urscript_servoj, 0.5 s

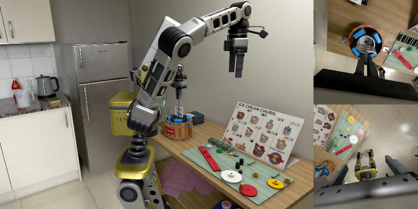R joints 158 11 -130 65 -25 106 -141, 391 -100 575, 0 0 -100, 0 -100 0, 110. L joints 76 128 -69 114 -78 96 32, 163 546 289, 0 -1 -100, 70 -72 0, 9. Torso joints 464. Base. Camera 204 -955 712, -13 95 -30, 99 12 -2
servoj([2.7512, 0.1901, -2.2729, 1.1363, -0.4337, 1.8542, -2.4646]) # right
rq_move(0) # right
servoj([1.3259, 2.2397, -1.2020, 1.9891, -1.3550, 1.6675, 0.5576]) # left
rq_move(234) # left
set_torso([0.464])
set_base([0.000, 0.000, 0.0000])

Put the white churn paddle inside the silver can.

servoj([1.3253, 2.2425, -1.2343, 2.0008, -1.3675, 1.6363, 0.5601]) # left
rq_move(254) # left
set_base([0.000, 0.000, -0.0003])
